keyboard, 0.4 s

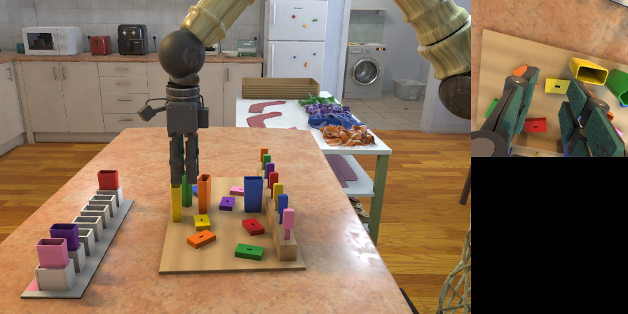R -99 308 771, -1 100 -1, -1 1 100, 36. Base. Camera 454, 0 34 94, 100 -1 0

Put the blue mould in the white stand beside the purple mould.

> d80 f10 w52
